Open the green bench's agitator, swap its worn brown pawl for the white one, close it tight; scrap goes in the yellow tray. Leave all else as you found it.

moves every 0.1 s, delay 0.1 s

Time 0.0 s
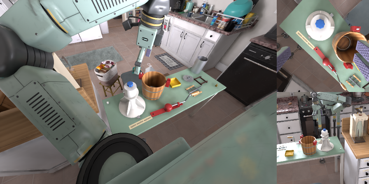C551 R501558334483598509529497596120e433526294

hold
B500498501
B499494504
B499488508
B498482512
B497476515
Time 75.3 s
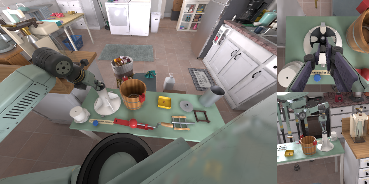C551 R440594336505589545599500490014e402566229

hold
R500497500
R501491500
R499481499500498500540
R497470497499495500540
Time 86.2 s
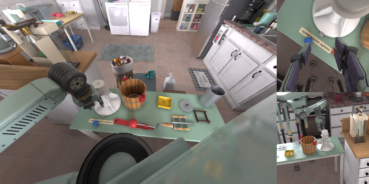C551 R441608310491598517586499551049e405558220

R478544482490498495500
R478544487491498496500
R482542492493498497500
R488535496495499498500
R495524499
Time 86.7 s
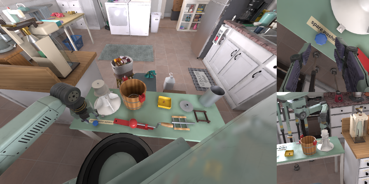C551 R431631302500600501584500555049e406569215

R499512500499500500500
R500505500
hold
hold
R500504501
R500509501
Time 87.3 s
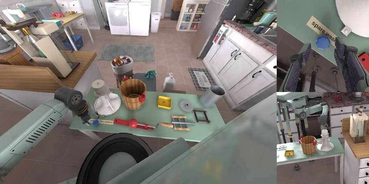C551 R430636302500600500584500555049e405572216

R500515500
R500518500
R500516500
R500511500
R500505500e500507499
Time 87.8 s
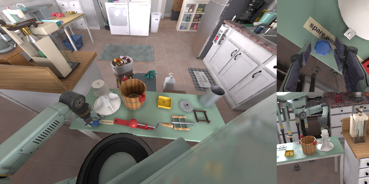C551 R430643303500600499584500554049e405575216

hold
hold
R500499499500500500460
R500500499500500500460
R500500500500500500460
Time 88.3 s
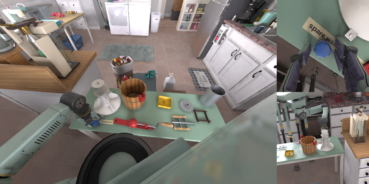C551 R430643303500600500584500555049e405576216

R500500500500500500460
R500500500500500500463
R500500500
hold
hold
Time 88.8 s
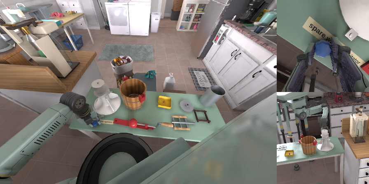C551 R430644302500600500584500555032e405576216

hold
hold
hold
hold
R500493500
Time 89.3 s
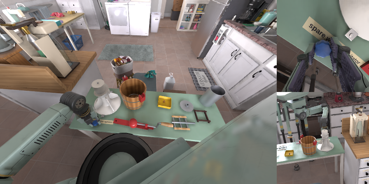C551 R430644303500600500584500555031e405576216

R500484500500498500500
R500470501500492500500
R501459503500484500500
R502449507500476500500
R503447511500470500500
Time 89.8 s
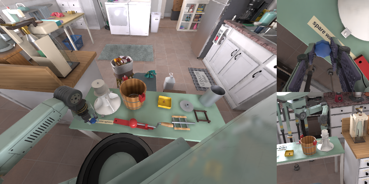C551 R430632303499600500577500564031e405570216

R504446515500465500500
R505447519500462499500
R506448524500460499500
R507451528500459500500e505459529
R509453532500458500500e505464535
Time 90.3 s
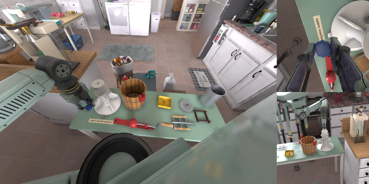C551 R432604311500600500525500597031e406550225

R509455534500459500500e503475538
R510458538501460500500e503482543
R511463541501464500500e505484545
R511473540500470500500e509482542
R510485536500476500500
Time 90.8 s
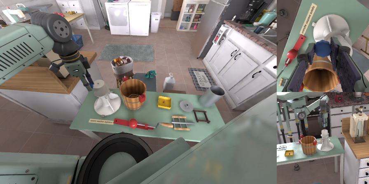C551 R437583330500600500456500590031e409538246

R507504527501482500500
R504520516501487500500
R501524506
R500519502e493514503
R500510500e493514502
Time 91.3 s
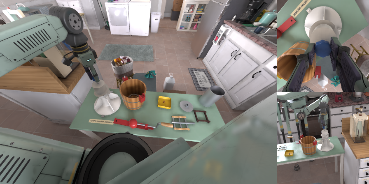C551 R441585342500600500431500573031e411534257

R500504500500500500500
hold
hold
R499500500500494500500
R499501500500488500500
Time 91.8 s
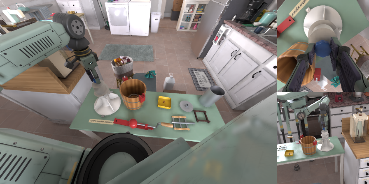C551 R441588342500600500431500573031e410537258

R500503499500488500500
R500505499500491500500
R500505500
R500504501
R500503500
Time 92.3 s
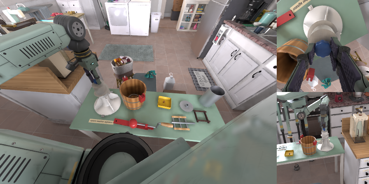C551 R440589342500600500420500560031e410536257

hold
hold
R500501500500523500500
R500501500500546500500
R500501500500558500500e490525507
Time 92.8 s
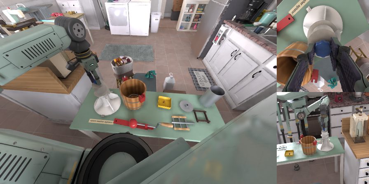C551 R441590342500600500434500575031e410537257

R500501500500559500500
R500501500500559500500
R500501500500560500500
R500501500500558500500e497510502
R500501500500559500500
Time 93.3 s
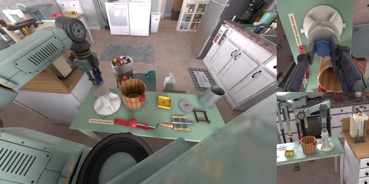C551 R441590342500600500532500595031e406548261

R500501499500559500500e500498498
R500501499500558500500
R500501499500559500500e501496498
R500501500499559500500e500501500
R500501499499559500500e501497499
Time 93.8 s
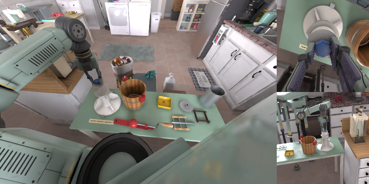C551 R441590342500600500598500520031e405550261

R500501499499559500500e499502500
R500501499500558500500e500499499
R500501499499559500500e500500500
R500500499499558500500e499503500
R499500499500559500500e500501500
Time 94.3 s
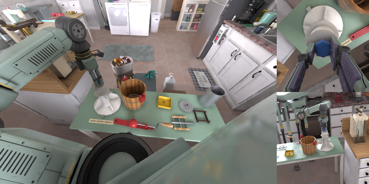C551 R441590342500600500565500424031e406549261

R499500500500558500500e500500500
R500500500499558500500e501497500
R500500500500558500500e500500500
R500500500500558500500e501496499
R499500500500558501500
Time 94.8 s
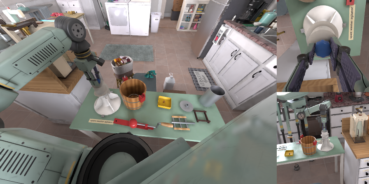C551 R441590342500600500467500406031e405549261

R500500500500557500500e500500500
R500500500499559500500e500501502
R500500500500559501500e500499500
R500500500500558500500e499503501
R500500500500555501500
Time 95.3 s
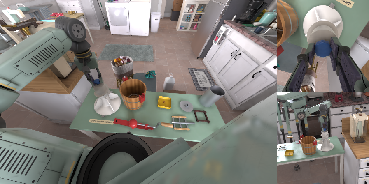C551 R441590342500600500402500480031e405550261

R500500500500536501500
R500500500500514501500
hold
hold
R500500500500500500514
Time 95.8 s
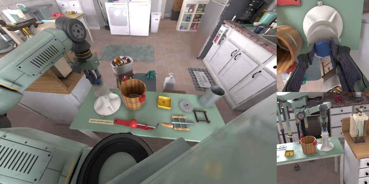C551 R441590342500600500403500522031e405553262

hold
hold
hold
R500500500500497501500
R500500500500477500500e503488496
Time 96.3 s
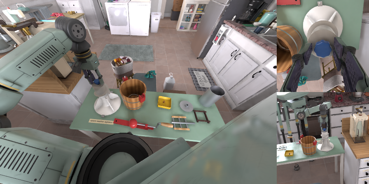C551 R441590342500600500402500522045e405553262

R500500500500455500500
R500500500500444500500
R500500500500442500500
R500500500500443500500
R499499500500441500500e503490496
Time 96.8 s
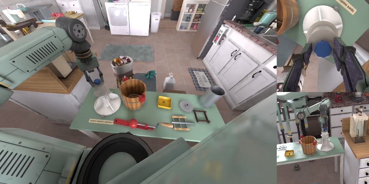C551 R441590342500600500418500443045e407545260

R500500500501442500500
R500500500501442500500e500501499
R500500500500441500500e501498499
R500500500500440500500e499503501
R500500500500442500500e501497499
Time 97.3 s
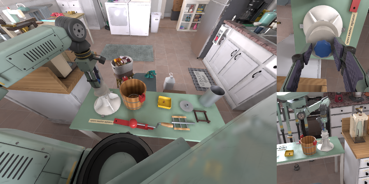C551 R441590342500600500509500400045e408541258

R500500500500442500500e499502500
R499500500500441500500e500500499
R500500500500441500500e499502500
R500500500500442500500e500499499
R500500500500443500500e499501500
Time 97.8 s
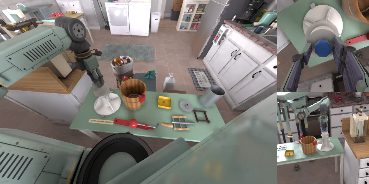C551 R441590342500600500590500457045e408541258

R500500500500441500500e501498499
R500500500500441500500e500500500
R500500500500440501500e499503500
R500500500500441500500e499501500
R500500500500442500500e500500500
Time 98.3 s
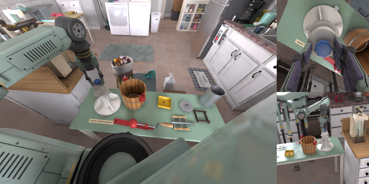C551 R441590342500600500582500557045e408541258

R500499500500441500500e501498499
R500500500500442500500e500500500
R500500500500441500500e500499499
R500500500500441500500e499503501
R500500500500442500500e501498499
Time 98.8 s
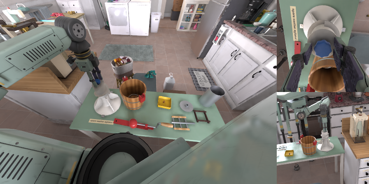C551 R441590342500600500492500600045e408541258

R500500500500442500500
R500500499500445500500
R500500500500465500500
R500500500500486500500
R500500500e499502501
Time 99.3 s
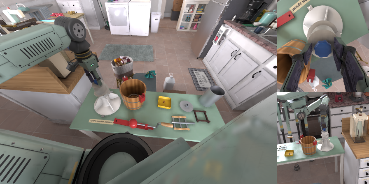C551 R440590342500600500420500561045e411535256

hold
hold
R500500500500501500460
R500500500500501500460
R500500500500500500460
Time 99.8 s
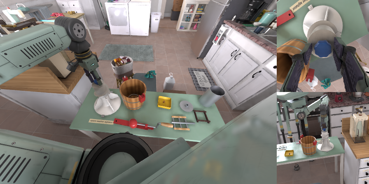C551 R441590342500600500420500560043e411535257

R500500500500500500460
hold
hold
hold
hold
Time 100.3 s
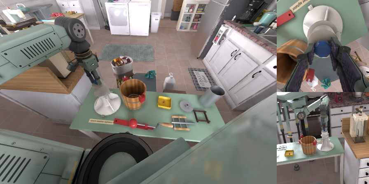C551 R441590342500600500420500560031e411535257

R500500500500504500500
R500500500500523500500
R500500500500544500500
R500500500500556500500
R500500500500558500500e491524508
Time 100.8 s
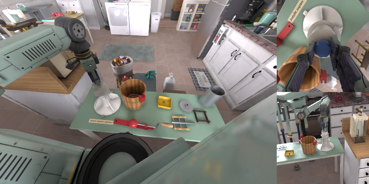C551 R441590342500600500452500588031e409539257

R500500500500558500500
R500500500500558500500
R501500500500560500500e497512505
R501500500500559500500e499506503
R500500500500558500500e500500500
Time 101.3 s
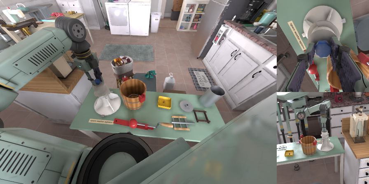C551 R441590342500600500552500586031e406549261

R500500500500559500500e500499500
R500500499500558500500e500501501
R500500499500559500500e500500500
R500500499500558500500e500501501
R500500499500558500500e501497500
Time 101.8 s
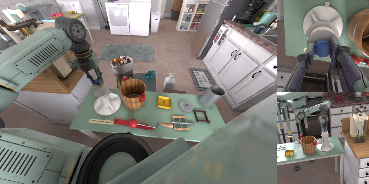C551 R441590342500600500600500499031e405550261

R500500499500559500500
R500500499500559500500e501499500
R500500499500558500500e500501500
R500500499500559501500e501495498
R500500499500558501500e500500500
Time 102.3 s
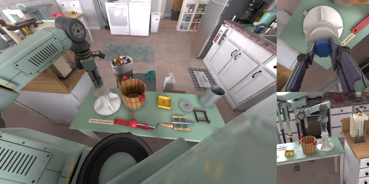C551 R441590342500600500548500413031e405550261

R499500499500559500500e501497499
R499500500500558500500e500501500
R499500500500558501500e500499500
R499500500500558500500e500501501
R499500500500559500500e501497499
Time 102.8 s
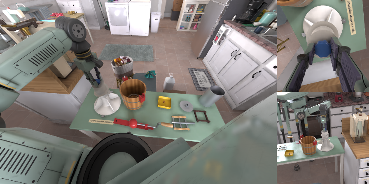C551 R441590342500600500448500414031e405550261

R499500500500558501500e500500500
R499500500500559500500
R499500500500560500500e499504502
R500500500500556500500e500499499
R500500500500536500500
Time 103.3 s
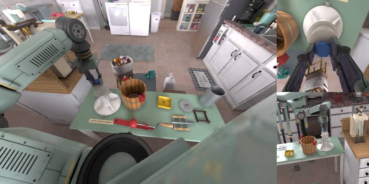C551 R441590342500600500400500501031e405551262

hold
R500500500500502500500
hold
R500500501500500500514
hold
hold
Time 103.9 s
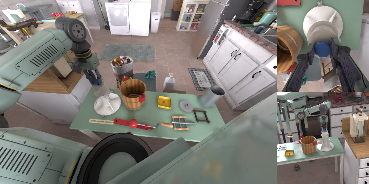C551 R441590342500600500403500523031e405551262

hold
hold
hold
R500500499500496500500
R500500499500477500500
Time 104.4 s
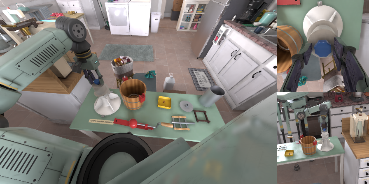C551 R441590342500600500402500522045e405551262

R500500500500456500500
R500500500500445500500e506478492
R499500500500442500500
R500499500500441500500
R500499500500442500500e503493497
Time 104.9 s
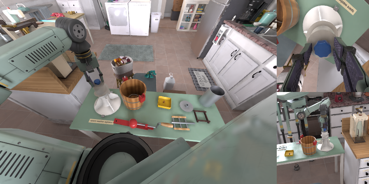C551 R441590342500600500418500443045e407543259

R500500500501441501500e501498499
R500501500500441500500e499502500
R500500500500442500500e499503501
R500500500500441500500e499502500
R500500500501441500500e500501500
